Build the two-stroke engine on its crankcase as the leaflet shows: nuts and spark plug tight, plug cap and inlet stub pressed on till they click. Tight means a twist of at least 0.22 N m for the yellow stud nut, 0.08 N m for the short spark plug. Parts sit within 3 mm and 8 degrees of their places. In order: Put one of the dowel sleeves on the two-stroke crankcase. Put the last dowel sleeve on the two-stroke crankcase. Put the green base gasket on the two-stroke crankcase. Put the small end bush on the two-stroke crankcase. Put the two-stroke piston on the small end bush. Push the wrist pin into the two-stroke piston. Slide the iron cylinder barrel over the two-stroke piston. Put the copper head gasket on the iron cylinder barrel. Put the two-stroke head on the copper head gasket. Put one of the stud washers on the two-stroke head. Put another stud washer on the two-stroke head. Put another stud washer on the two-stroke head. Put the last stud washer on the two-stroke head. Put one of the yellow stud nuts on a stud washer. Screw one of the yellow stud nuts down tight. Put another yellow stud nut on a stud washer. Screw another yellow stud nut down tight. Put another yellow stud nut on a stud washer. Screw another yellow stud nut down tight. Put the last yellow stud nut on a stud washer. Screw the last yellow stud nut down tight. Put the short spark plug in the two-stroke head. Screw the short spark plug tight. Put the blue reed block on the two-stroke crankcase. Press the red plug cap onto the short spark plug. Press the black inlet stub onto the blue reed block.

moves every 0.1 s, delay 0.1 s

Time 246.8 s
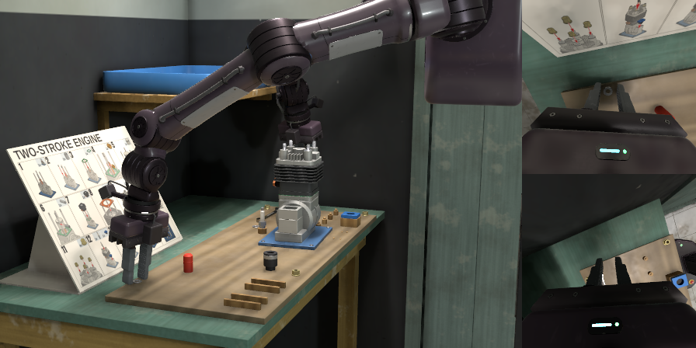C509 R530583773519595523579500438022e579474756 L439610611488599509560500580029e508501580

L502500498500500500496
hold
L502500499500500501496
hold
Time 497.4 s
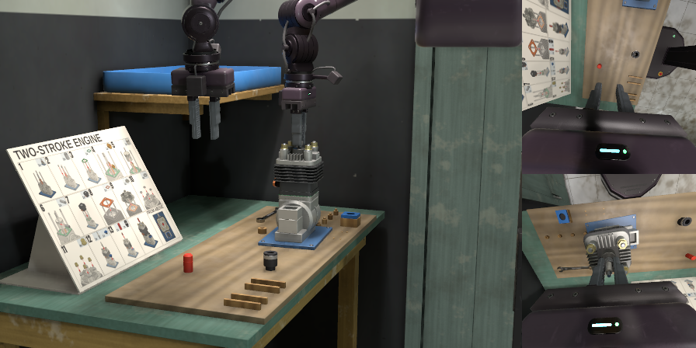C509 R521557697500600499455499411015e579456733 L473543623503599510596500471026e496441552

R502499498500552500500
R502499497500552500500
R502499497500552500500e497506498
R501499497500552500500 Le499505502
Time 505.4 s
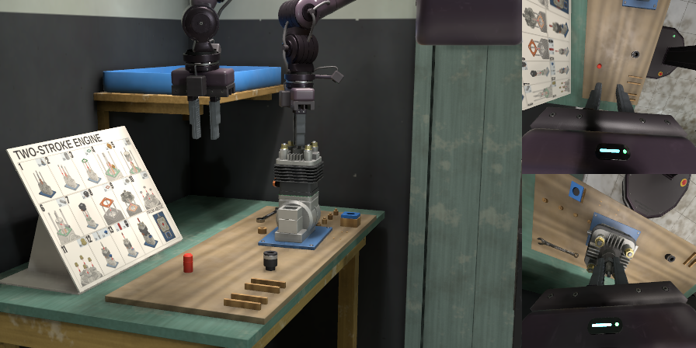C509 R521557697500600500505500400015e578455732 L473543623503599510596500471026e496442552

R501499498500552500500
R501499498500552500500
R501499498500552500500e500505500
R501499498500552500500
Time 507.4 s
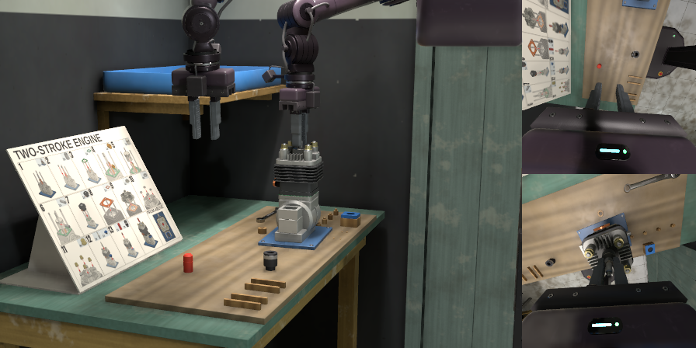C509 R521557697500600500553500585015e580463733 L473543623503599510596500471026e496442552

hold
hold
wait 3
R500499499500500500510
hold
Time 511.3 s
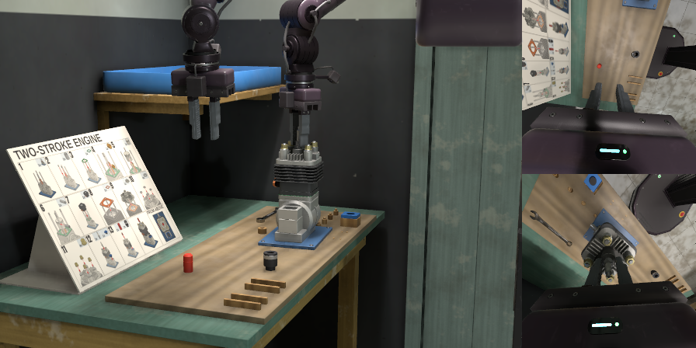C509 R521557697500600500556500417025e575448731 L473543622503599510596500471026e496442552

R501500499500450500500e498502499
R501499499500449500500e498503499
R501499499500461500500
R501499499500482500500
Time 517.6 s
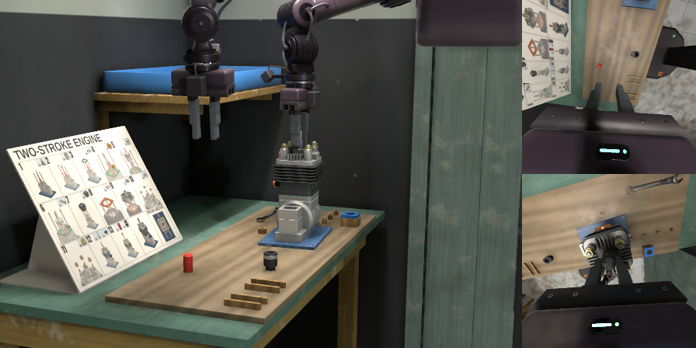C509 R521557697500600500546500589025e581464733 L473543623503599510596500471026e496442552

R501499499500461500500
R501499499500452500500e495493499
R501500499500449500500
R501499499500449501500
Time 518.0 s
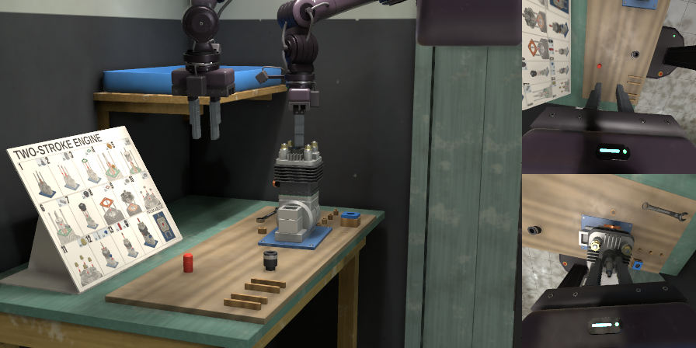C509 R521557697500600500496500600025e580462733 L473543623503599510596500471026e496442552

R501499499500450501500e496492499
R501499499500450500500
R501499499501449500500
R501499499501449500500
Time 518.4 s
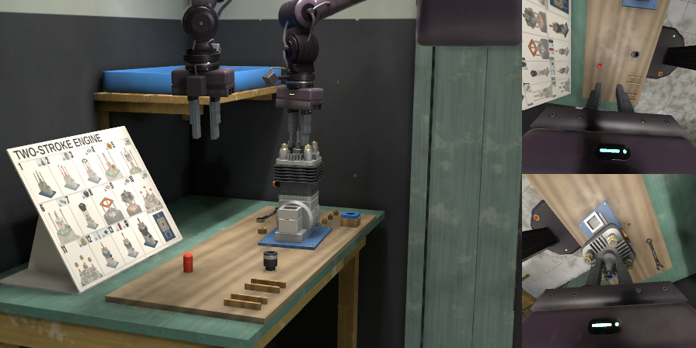C509 R521557697500600500426500567025e580459733 L473543623503599510596500471026e496442552

R501499499500450500500
R501499499500450500500e495493498
R501499499500449500500
R501499499500449500500
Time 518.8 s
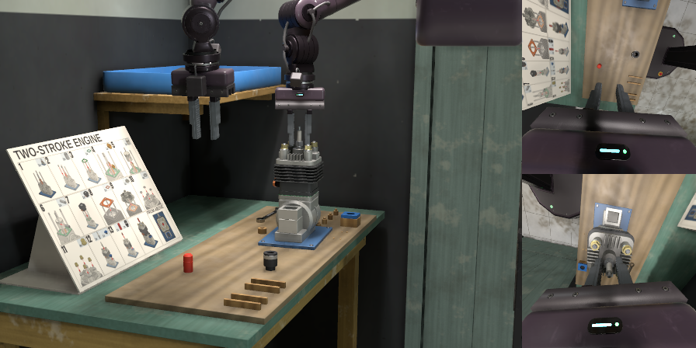C509 R521557697500600500400500506025e578456733 L473543622503599510596500471026e496442552

R501499499500450500500e494492498
R501499499500450500500
R501499499500449500500
R501499499500449500500
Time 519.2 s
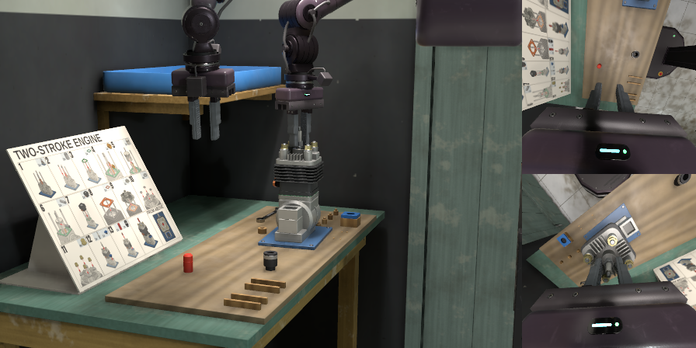C509 R521557697500600500432500426025e577453732 L473543622503599510596500471026e496442552

R501499499500450500500e494492497
R501499499499450501500
R501499499500449500500
R501499499500449500500e496499498
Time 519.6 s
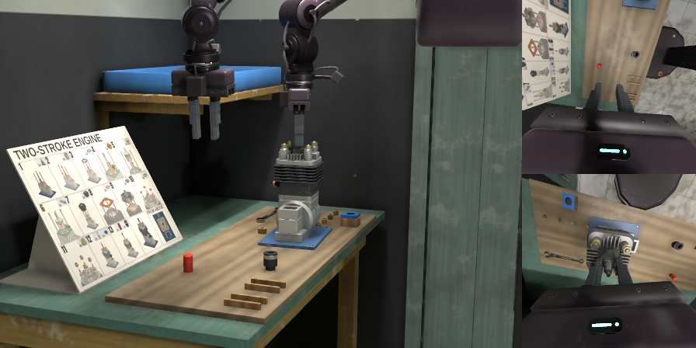C509 R521557697500600500504500400025e576450731 L473543622503599510596500471026e496442552

R501499499500450500500
R501499500500450500500e496500498
R501499500500449500500
R501500500500449500500
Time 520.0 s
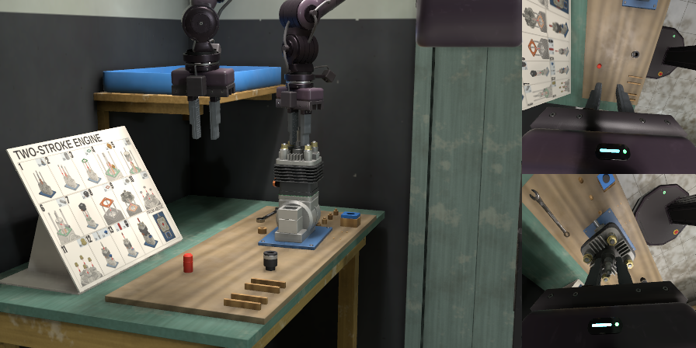C509 R521557697501600500573500432025e575449731 L473543623503599510596500471026e496442552

R501500499500450500500e499502500
R501499499500465500500
R502499499500486500500
hold
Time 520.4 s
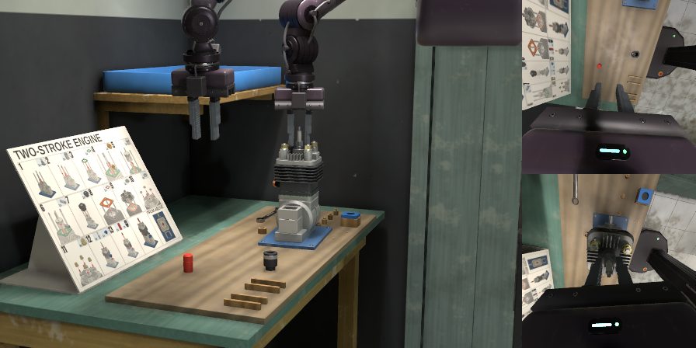C509 R521557697501600500600499494025e575449731 L473543622503599510596500471026e496442552

R501499499500500500494
hold
hold
hold
hold
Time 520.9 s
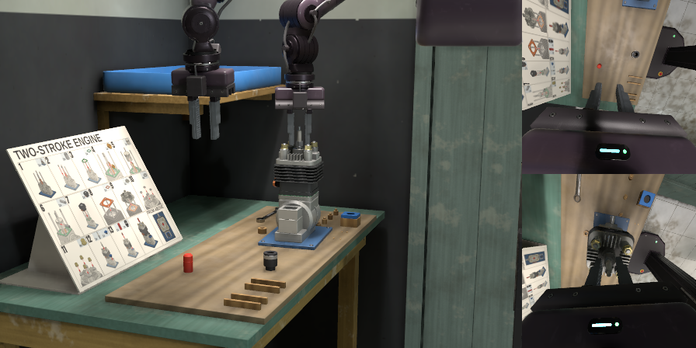C509 R521557697501600500600499497020e575448731 L473543623503599510596500471026e496442552

R501499499500500500494
hold
R501499499500500500495
hold
R501499499500500500495
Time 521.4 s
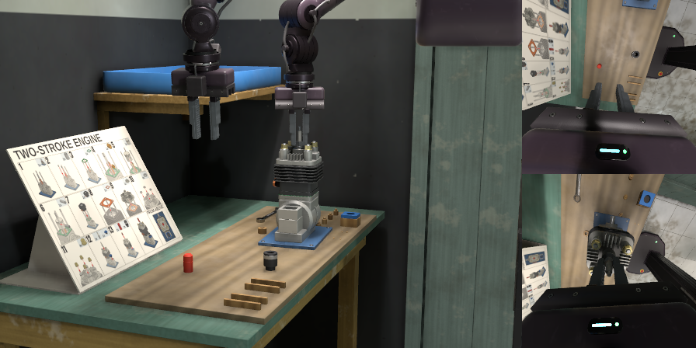C509 R521557697501600500600499497015e575448731 L473543623503599510596500471026e496442552

R501499499500501500504
R501499499500517500500
R501499499500538500500
R501499499500550500500
R501499499500553500500
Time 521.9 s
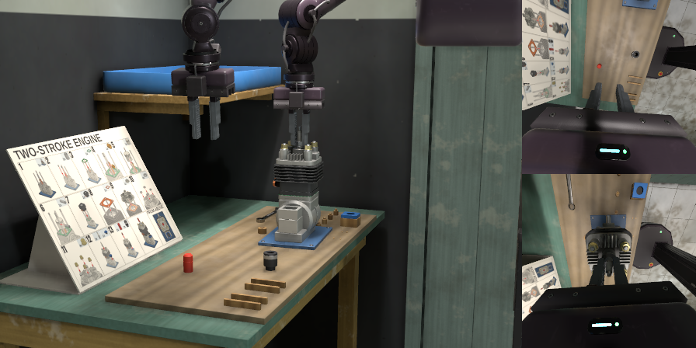C509 R521557697501600500597499477015e576450731 L473543623503599510596500471026e496442552

R501499499500553500500
R502499499501553500500
R502499499501553500500
R502499499500553500500
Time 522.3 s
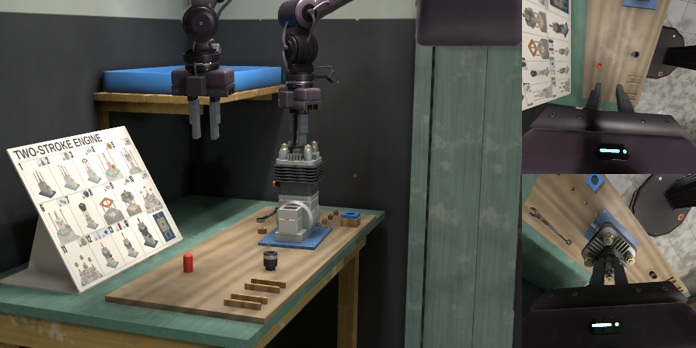C509 R521557697500600500541500409015e578455732 L473543623503599510596500471026e496442552

R502499499500553500500e500505500
R502499498500553500500
R502499498500553500500
R502499498500553500500
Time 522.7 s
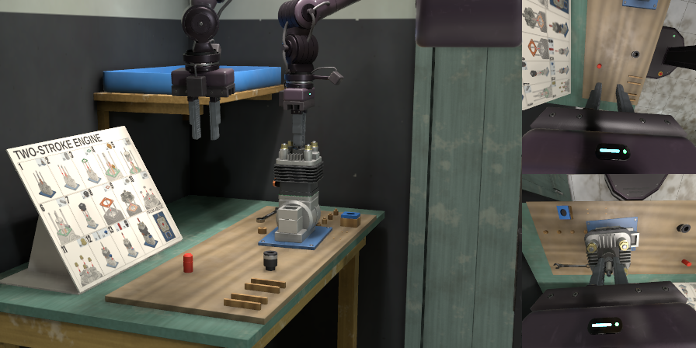C509 R521557697500600500462500408015e579458733 L473543623503599510596500471026e496442551

R502499498500553500500
R501499498500553500500e497505498
R501499498500553500500
R501499498500553500500
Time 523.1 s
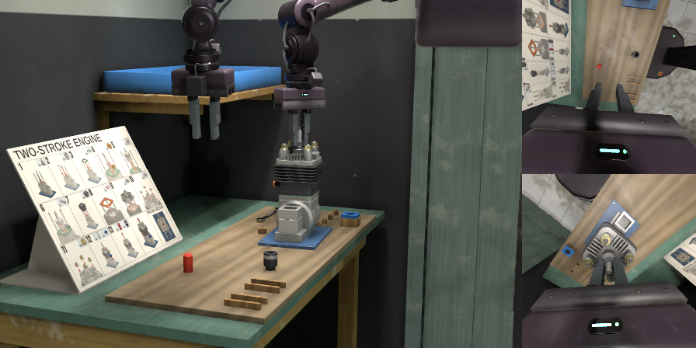C509 R521557697500600500410500456015e580461733 L473543623503599510596500471026e496442551

R501499498500553500500
R501499498500553500500
R501499498500553500500e497505498
R501499498500553500500e496497499
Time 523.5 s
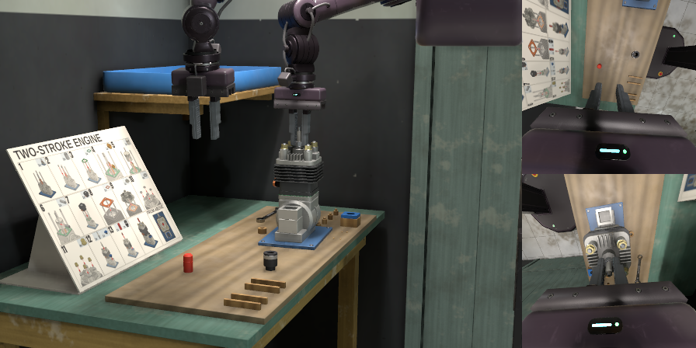C509 R521557697500600500411500545015e581464733 L473543623503599510596500471026e496442552

R500499498500553500500
R500499498500553500500e496502498
R500499498500545500500
R500499498500534500500e497500499
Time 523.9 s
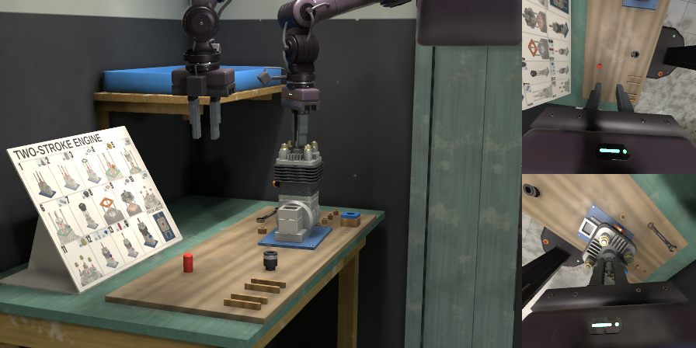C509 R522557697500600501472499596015e581464733 L473543623503599510596500471026e496442552

R500499499500529500500e495494499
R500499499500527500500
R500499499500527501500
R500499499500527501500
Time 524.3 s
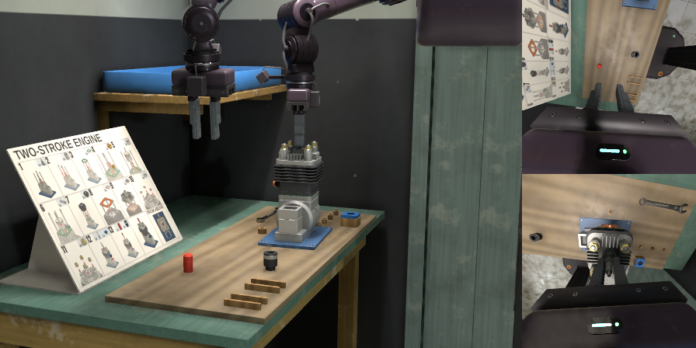C509 R522557697500600500519500598015e580463733 L473543623503599510596500471026e496442552

R500499499500519500500
R501499499500509500500
R501499498500503500504
hold
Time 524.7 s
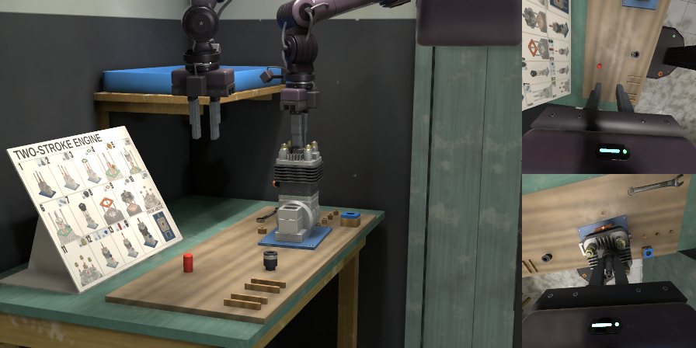C509 R521557697500600500544500590016e581464733 L473543623503599510596500471026e496442552

hold
hold
hold
hold
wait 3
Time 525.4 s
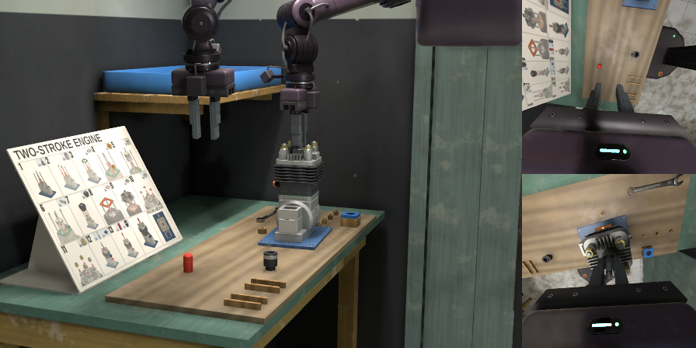C509 R521557697500600500545500589016e581464733 L473543623503599510596500471026e496442552

R501499499500500500510
R501499499500500500509
hold
hold
hold
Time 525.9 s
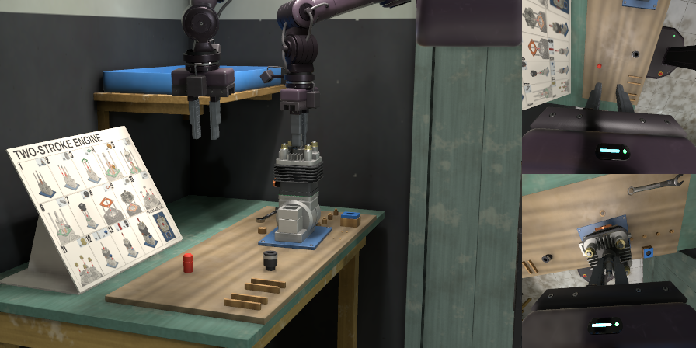C509 R521557697500600500545500589016e581464733 L473543623503599510596500471026e496442552

hold
R501499499
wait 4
R501500499
hold
hold
hold
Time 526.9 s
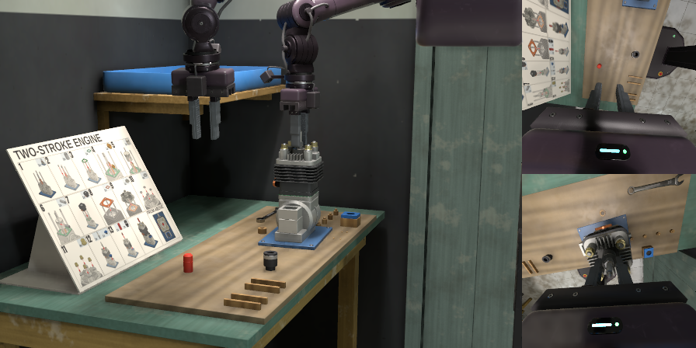C509 R521557697500600500545500589025e581464733 L473543623503599510596500471026e496442552

R501487499e497491500
R502475499e497480501
R502470500e499473502
R504471502500497500503e501474502
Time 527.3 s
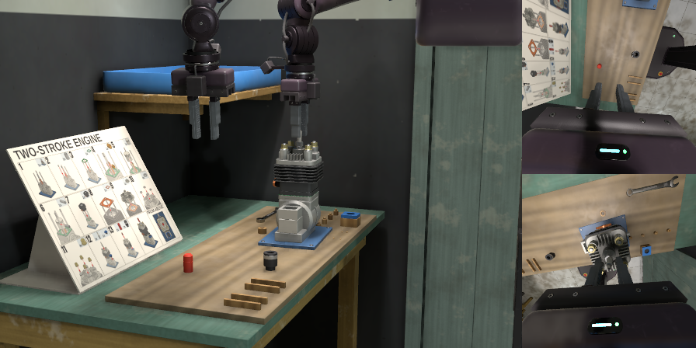C509 R521550697500600500545500589025e581460733 L473543623503599510596500471026e496442552

R510476507501492501500e509478503 Le500500503
R516484512501487501507e516482505
R521491517500482501500e525491507
R523496520500478502505
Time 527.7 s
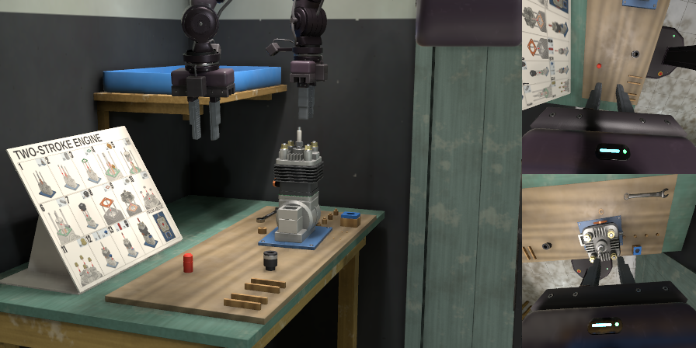C509 R526541701498600501531500595032e586450735 L473543622503599510596500471026e496442552

R523509519500475502500
R521521518501473502504
R522534518500470502500
R522543518500466503505
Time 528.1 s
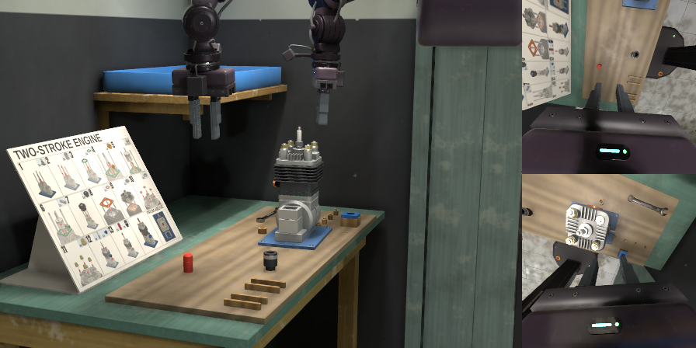C509 R536547710495600500492500600040e601451738 L473543623503599510596500471026e496442552

R523547518500464503500
R523547519499464503504
R524547519498464503500
R524547518498465503504
